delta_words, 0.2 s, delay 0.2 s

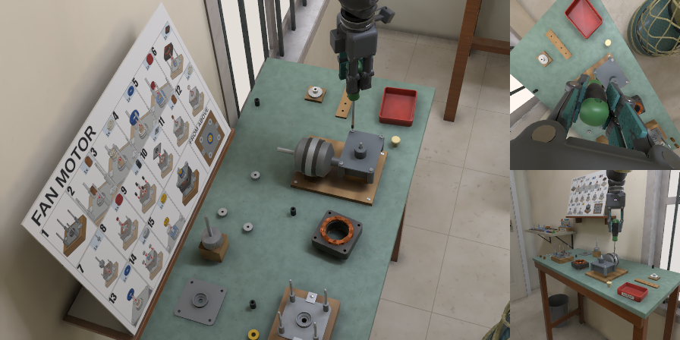R 107 1026 974, 0 100 0, 27 0 -96, 31. Camera 1278, -8 80 59, 100 9 0

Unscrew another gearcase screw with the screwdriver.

R near 3 cw 47 close 11
